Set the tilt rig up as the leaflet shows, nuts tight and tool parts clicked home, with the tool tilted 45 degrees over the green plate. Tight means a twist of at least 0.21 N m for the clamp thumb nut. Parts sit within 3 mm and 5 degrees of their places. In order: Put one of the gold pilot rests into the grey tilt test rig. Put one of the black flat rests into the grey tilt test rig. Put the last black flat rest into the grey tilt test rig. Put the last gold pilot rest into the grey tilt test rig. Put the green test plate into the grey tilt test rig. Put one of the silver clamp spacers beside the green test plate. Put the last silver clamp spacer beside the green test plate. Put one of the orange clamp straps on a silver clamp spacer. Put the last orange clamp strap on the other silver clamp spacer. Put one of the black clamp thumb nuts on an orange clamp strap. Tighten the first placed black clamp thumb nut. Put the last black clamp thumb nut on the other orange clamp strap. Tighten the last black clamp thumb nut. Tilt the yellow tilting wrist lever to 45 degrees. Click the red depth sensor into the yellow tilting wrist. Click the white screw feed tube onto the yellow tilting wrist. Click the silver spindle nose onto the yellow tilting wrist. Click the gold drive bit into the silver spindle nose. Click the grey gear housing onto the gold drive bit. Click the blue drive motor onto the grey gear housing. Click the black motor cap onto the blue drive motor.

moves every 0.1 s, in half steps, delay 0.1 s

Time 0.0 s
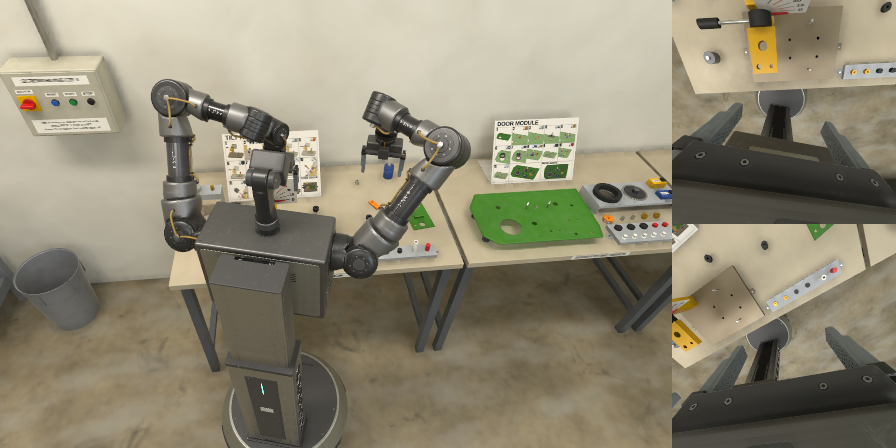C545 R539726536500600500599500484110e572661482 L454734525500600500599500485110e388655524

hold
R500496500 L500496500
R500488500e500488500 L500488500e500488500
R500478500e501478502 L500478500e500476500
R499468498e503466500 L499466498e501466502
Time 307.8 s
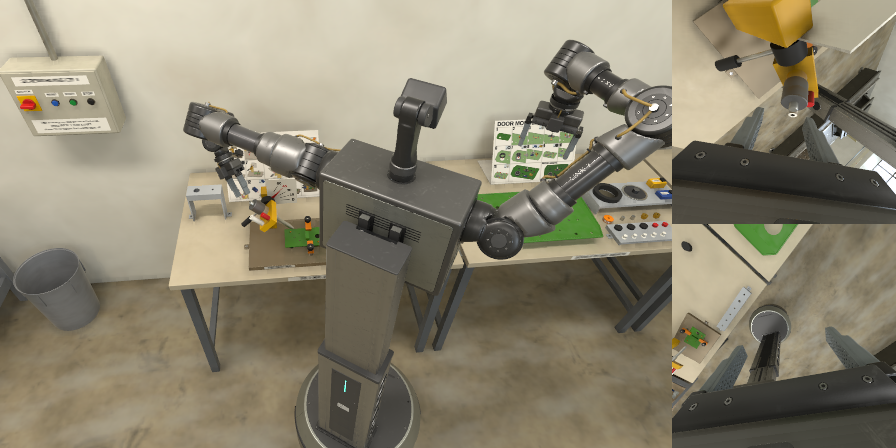C545 R645675501500600500588500453110e658610440 L417769553543578456567439457055e401680535

L495496519e517498524
L506500523e513504523
L513502525e513504523
L516504526e517506524
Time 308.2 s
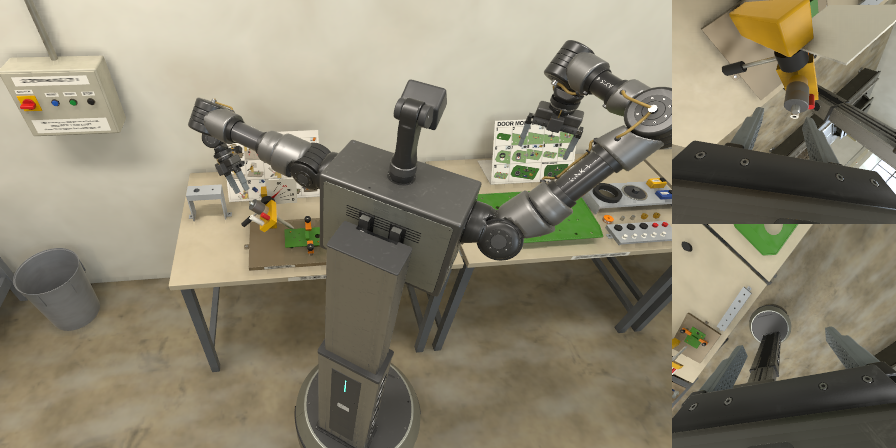C545 R645675502500600500588500453110e658611440 L416768558543578455567439457055e404679540

L519504526
L517502527
L518502529
L532500549
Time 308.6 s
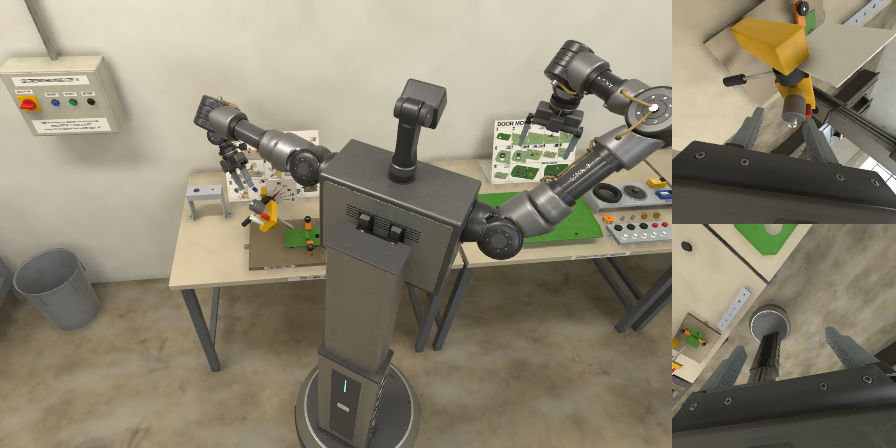C545 R645675501500600500588500453110e658610440 L420769564543578455567439457055e409678547

L550498570
L555494574
L546492566
L531492547
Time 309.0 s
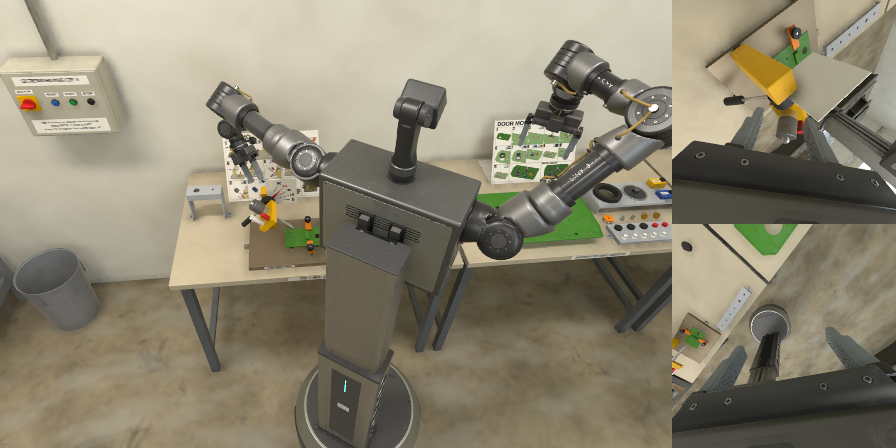C545 R645675502500600500588500453110e658610440 L430768577543578455566439457055e420674559

L517494530
L507496515
hold
L500500500500500500500
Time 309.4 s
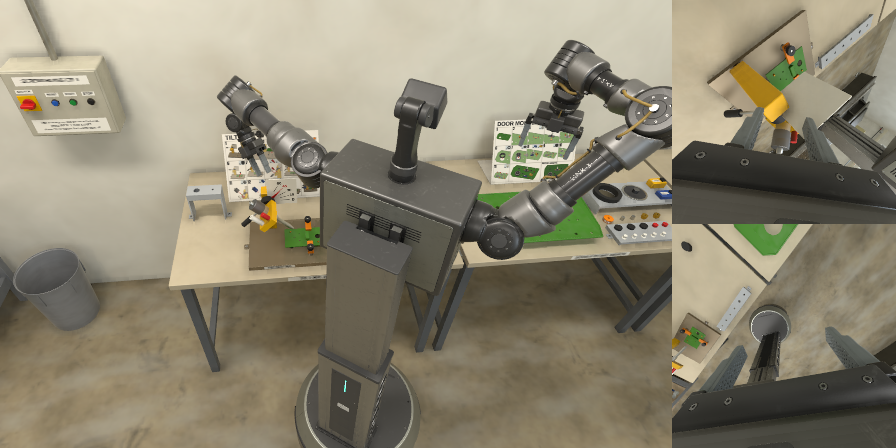C545 R645675501500600500588500453110e658610440 L433767583543578455567439457055e423674562

hold
hold
B500500495
B500500483
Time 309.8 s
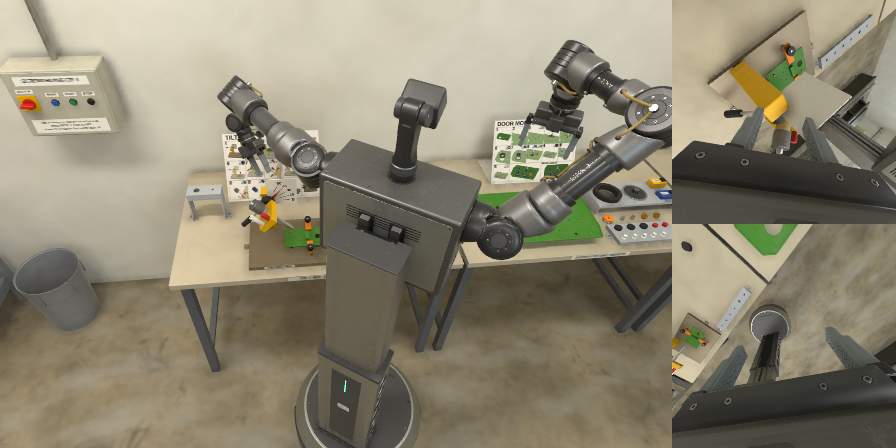C545 R645675502500600500588500453110e658610439 L433768583543578455566439457055e424674562

B500500467
R505500496 L504498502 B500500453
R506502495 B500500442
B500500433
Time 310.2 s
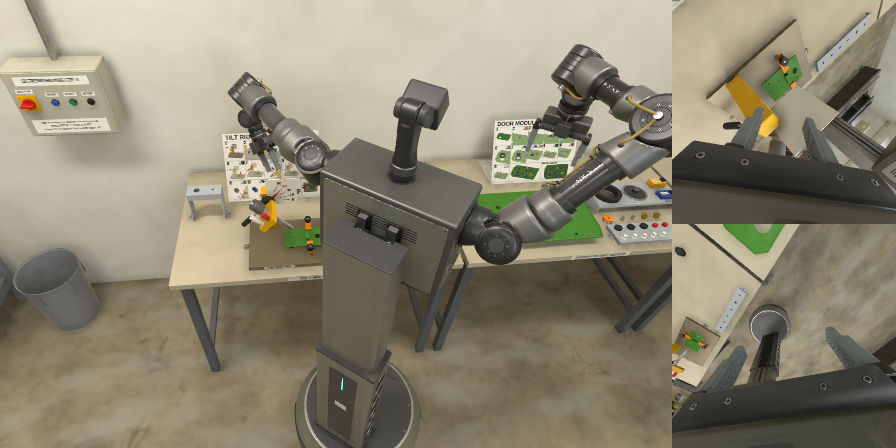C545 R650675489500600500583500444110e657610423 L448768593539578451562439451055e440674575

L504498499 B500500428
R500500497 B500500425
B500500427
B500500431
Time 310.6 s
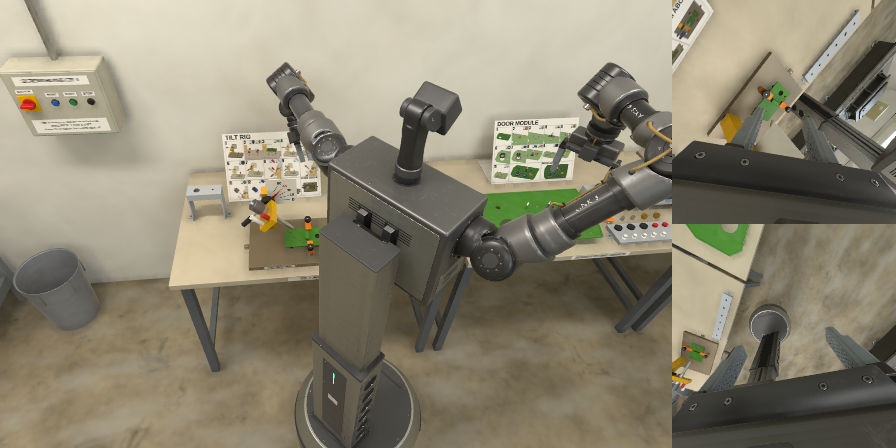C545 R657675467500600500571500430110e652611404 L478767607529578445551439440055e462674589

B500500438
B500500447
B500500460
R498498501 L497500500 B500500475
